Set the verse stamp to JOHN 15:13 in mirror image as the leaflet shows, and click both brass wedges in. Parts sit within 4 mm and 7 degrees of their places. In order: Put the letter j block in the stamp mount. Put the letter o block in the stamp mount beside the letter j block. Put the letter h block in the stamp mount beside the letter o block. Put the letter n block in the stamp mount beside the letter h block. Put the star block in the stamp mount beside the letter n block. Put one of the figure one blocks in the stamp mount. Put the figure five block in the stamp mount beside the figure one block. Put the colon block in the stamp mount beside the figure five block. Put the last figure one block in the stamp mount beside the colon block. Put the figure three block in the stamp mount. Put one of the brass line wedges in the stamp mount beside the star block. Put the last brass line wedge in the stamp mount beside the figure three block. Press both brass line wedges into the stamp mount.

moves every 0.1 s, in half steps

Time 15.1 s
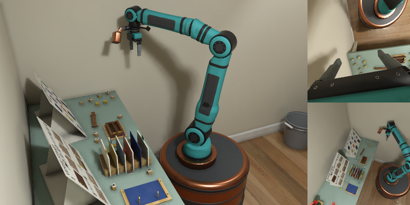C530 R472662687500600500544500410110

R503498499
E495510
E483534
E467568
E452600
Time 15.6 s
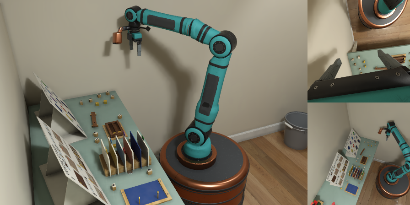C530 R472663687500600500544500410110

E442620
E442621
E450604
E466570
hold
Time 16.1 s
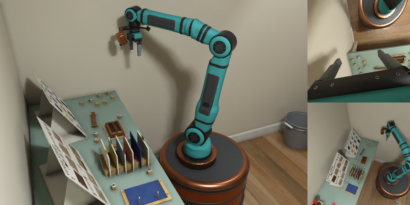C530 R472663687500600500544500410110

hold
hold
hold
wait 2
R507494468499500502460
R510490434497500505460
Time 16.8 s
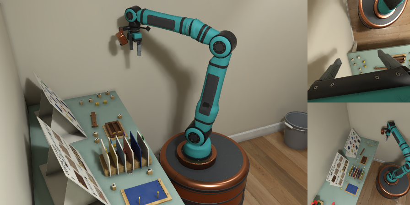C530 R472663686500600500543500410102

R514482387496500509460
R518474358494502513460
R520468339493502514472
R521466331491502518500
R521464329491502520500
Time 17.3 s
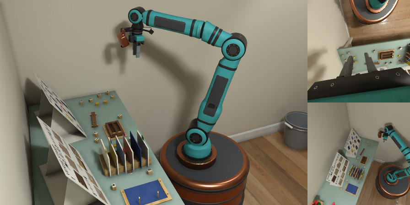C530 R475658659493600497543500410034

R521464329491502520500
R521464333489502519500
R519464339490502517500
R520466346490502517500
R519466353490500517500
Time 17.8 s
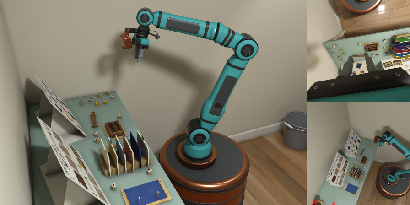C530 R478651626480598492541501409034

R518466357490500517500
R516466361489500515500
R516468361489502515500
R516468362490502513500
R515468362492502514500
